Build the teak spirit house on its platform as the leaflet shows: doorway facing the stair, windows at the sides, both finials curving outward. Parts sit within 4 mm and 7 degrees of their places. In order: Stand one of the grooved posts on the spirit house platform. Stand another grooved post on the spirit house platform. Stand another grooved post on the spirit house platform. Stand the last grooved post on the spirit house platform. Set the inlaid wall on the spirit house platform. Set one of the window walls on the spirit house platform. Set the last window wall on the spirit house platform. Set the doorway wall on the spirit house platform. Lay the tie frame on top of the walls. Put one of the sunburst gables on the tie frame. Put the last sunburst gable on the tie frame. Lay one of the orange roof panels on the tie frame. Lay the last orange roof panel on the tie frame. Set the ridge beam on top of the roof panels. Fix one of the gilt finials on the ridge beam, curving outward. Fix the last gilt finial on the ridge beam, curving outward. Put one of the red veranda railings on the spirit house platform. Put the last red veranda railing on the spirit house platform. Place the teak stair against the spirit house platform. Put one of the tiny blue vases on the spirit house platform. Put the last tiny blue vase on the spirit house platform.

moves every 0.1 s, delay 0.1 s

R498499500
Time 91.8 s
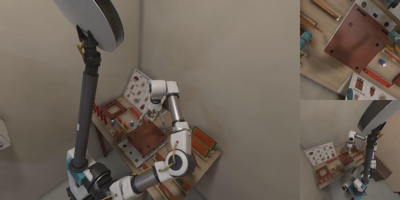C543 R518691401500600500425500566175t500404700i583548700m417548700e539645319

Rt500506500i495497500m505497500
Rt500512500i490494500m510494500
R499498500t500512500i490494500m510494500
Rt500511500i491495500m509495500
Rt500511500i490495500m510495500
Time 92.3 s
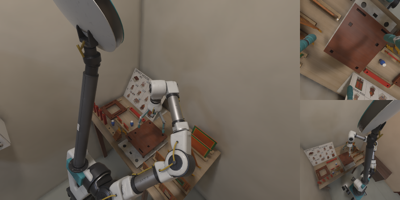C543 R518691401500600500425500566152t500418700i572541700m428541700e539645319

Rt500511500i490495500m510495500
Rt500511500i491495500m509495500
Rt500511500i491494500m509494500
Rt500511500i491494500m509494500
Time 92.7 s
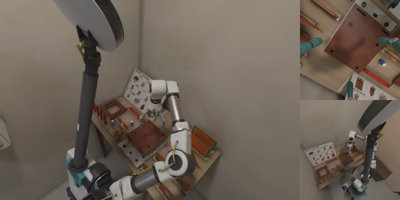C543 R518691401500600500425500566128t500431700i561536700m439536700e539645319

Rt500511500i490494500m510494500
Rt500511500i490495500m510494500
Rt500511500i490494500m510494500
Rt500511500i490494500m510494500
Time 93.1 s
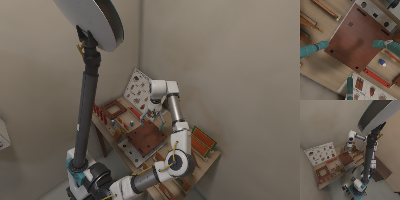C543 R518691401500600500425500566099t500445700i549528700m451528700e539645319

Rt500512500i490494500m510494500
Rt500512500i490494500m510494500
Rt500512500i490494500m511494500
Rt500512500i489494500m511494500
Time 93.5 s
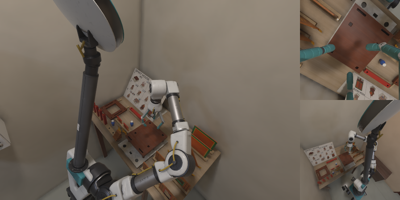C543 R518691401500600500425500566070t500460700i536521700m464521700e539645319

Rt500506500i489494500m511494500
Rt500506500i495497500m505497500
Rt500504500i496497500m504498500
Rt500509498i491495498m509495498
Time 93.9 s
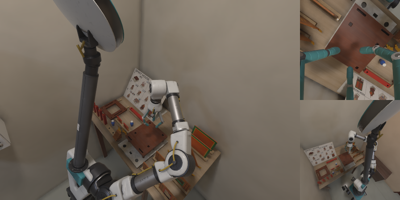C543 R518691401500600500425500566047t500470700i526515700m474515700e539645319

Rt500501499i498499499m502499499
Rt500499500
Ri503502501m496502501
hold
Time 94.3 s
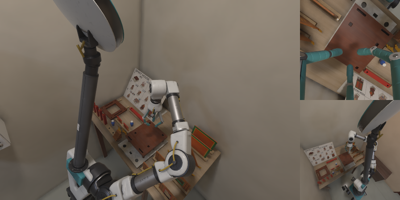C543 R518691401500600500425500566040t500473699i523513699m477513699e539645319

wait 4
R497498499
hold
hold
hold
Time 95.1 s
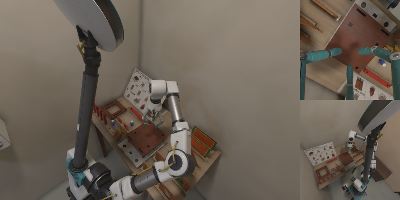C543 R517691401500600500425500566042t500472699i523514700m476514700e539645319

R498499500
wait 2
R498498500
R498494499e501500501
R497490499e501498501
R497485499501500499500e500494501
R497481498e499490500
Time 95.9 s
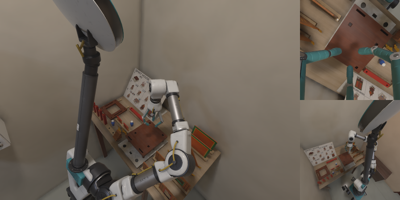C543 R517689401500600500425500566042t500472699i523514700m476514700e539644319

R497477498e497485499
R497474498e495481499
R498471499e493478499
R498467500e492477500
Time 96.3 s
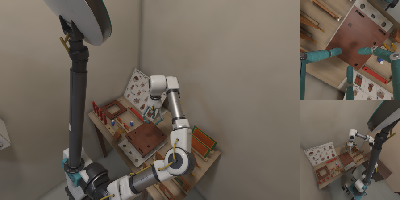C543 R517681400500600501425500566042t500472699i523514700m476514700e537637319

R498467500e492477500
R498468500e493477500
R498469500e493476499
R498471500e493475498
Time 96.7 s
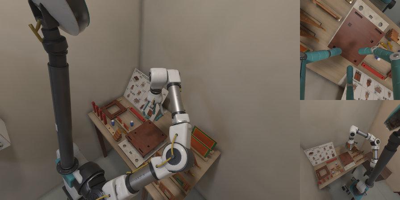C543 R516671400500600501425500566042t500472699i523514700m476514700e533629319

R498470500e492474498
R498471500e493475498
R499471500e493475498
R499473500e494476499
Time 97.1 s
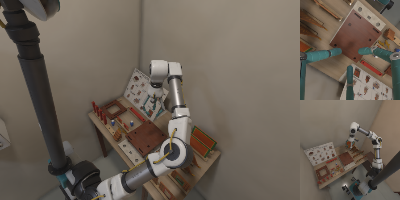C543 R516661400500600501425500566042t500472699i523514700m476514700e530620318

R499472500e494476499
R499473501e494476499
R499471501e494476500
R499472500e495476499
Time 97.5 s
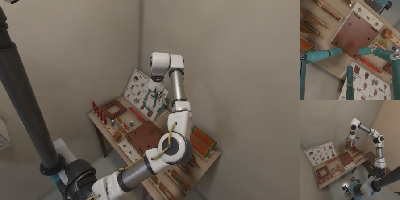C543 R517652400500600500425500566042t500472699i523514700m476514700e528611318

R498471500e495476500
R498472500e495476500
R498475501e496477500
R499474501e496477500
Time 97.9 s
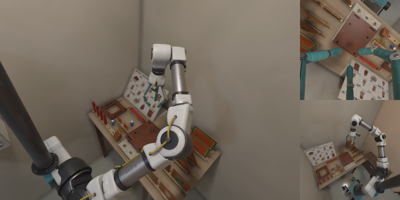C543 R516642401500600500425500566042t500472699i523514700m476514700e526603318

R499474500e497477500
R499473500e497477500
R498474500e498477500
R499472500e497476501
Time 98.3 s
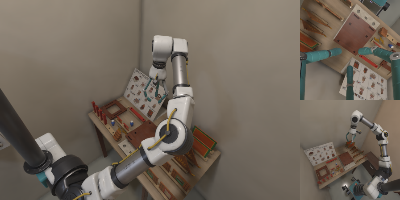C543 R517634401500600500425500566042t500472699i523514700m476514700e524594318

R499475500e498478500
R499475500500500500500e498479501
R498478501e499480501
R498475501e499479501
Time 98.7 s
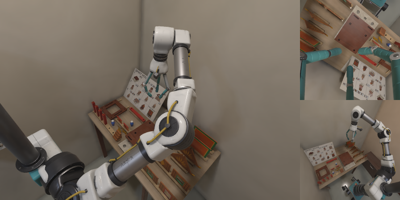C543 R517625401500600500425500566042t500472699i523514700m476514700e523587319

R498475501e500478501
R498473500e500477501
R498474500e500477501
R498474500e500477501
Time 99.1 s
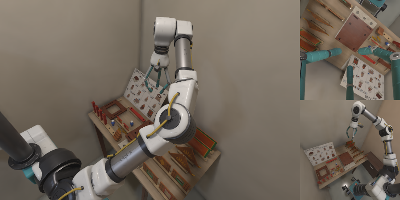C543 R517618401500600500425500566042t500472699i523514700m476514700e523579319

R499475500e500478501
R499475500e500478501
R498475500e501479501
R498475500500500500500e501479501
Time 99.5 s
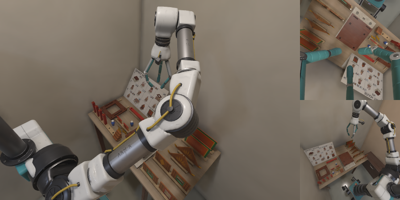C543 R517610401500600500425500566042t500472699i523514700m476514700e522571319

R498475500e501479502
R498475500e501479502
R498476500e502480502
R498476500e502480501
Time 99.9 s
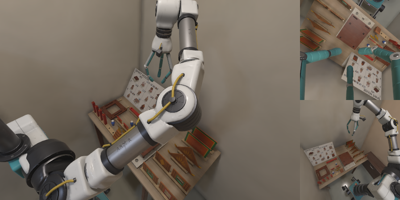C543 R517602401500600500425500566042t500472699i523514700m476514700e522564320

R498477500e503481501
R498479500e504481500
R498482500e505484500
R498487500e504489500
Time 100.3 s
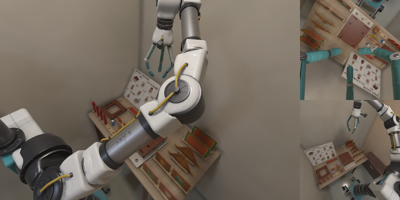C543 R517594401500600500425500566042t500472699i523514700m476514700e523557320

R498492500e503495501
Re502500501
R498497499
hold
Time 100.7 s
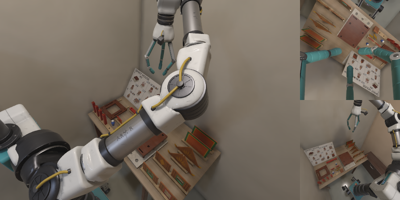C543 R517593401500600500425500566042t500472699i523514700m476514700e524556320

hold
B499501502
B497505510
B494511523
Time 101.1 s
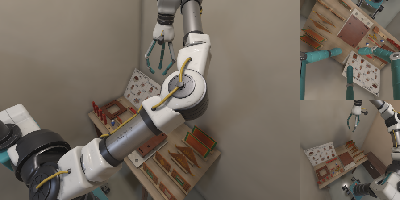C543 R517593402500600500425500566042t500472699i523514700m476514700e523556322

B490517535
B486522547
B483526557
B480529565
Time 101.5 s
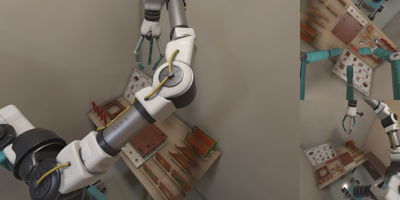C543 R497593415500600500417500556042t500472699i523514700m476514700e510556339

B478532571
B477533575
B476534577
R500498498500500500500 B476533577
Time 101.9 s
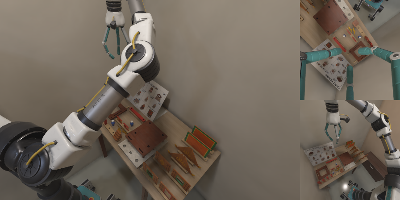C543 R456593433500600500407500537042t500472699i523514700m476514700e485556362

B477533574
B479531569
R501499498 B481528562
B484524554
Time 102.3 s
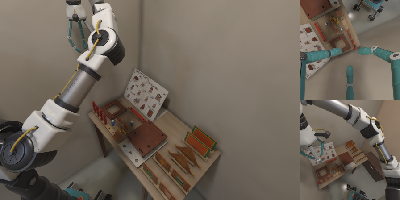C543 R413592442500600500401500517042t500472699i523514700m476514700e459556378

B488519543
B491514531
B494508519
hold
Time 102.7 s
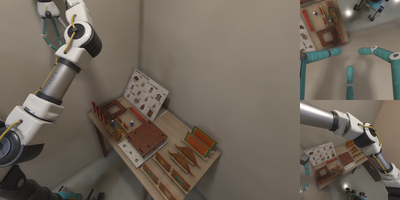C543 R389592443500600500400500505042t500472699i523514700m476514700e445556383

hold
hold
hold
hold
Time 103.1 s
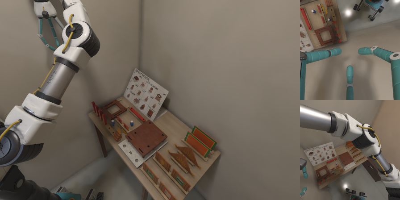C543 R389593443500600500400500504042t500472699i523514700m476514700e445556383

hold
hold
hold
hold
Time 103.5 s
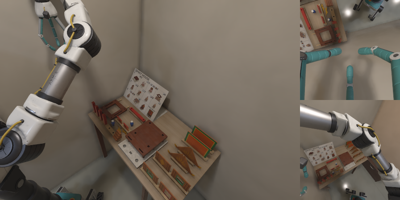C543 R389593443500600500400500504042t500472699i523514700m476514700e444556384

hold
R504507498500497500500e509502497
R510518498500493500500e517502493
R517535498500490500500e526504489
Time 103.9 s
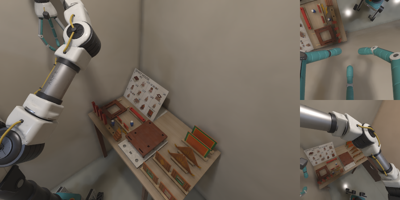C543 R390595443500600500400500501042t500472699i523514700m476514700e446556383

R521550499500488500500e532513491
R521561498500488500500e535523495
R521566499500488500500e535530498
R520567499500488500500e533532498
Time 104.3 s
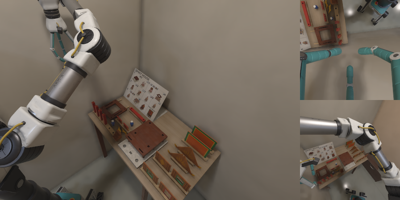C543 R397613442500600500401500488042t500472699i523514700m476514700e457561380

R520567498500488500500
R519566497500488500500
R519566498500488500500
R519566499500488500500
